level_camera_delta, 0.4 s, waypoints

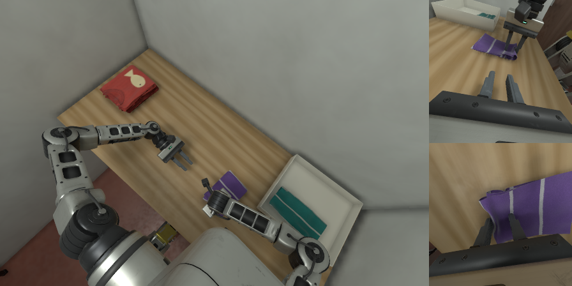R 68 859 42, 3 100 2, 71 -4 70, 35. L -56 816 196, 70 42 -58, -64 0 -77, 25. Base. Camera 1653, 7 94 35, 100 -8 0

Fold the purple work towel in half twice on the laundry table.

R505502504500500500490 L501500501500500500500 B500500500
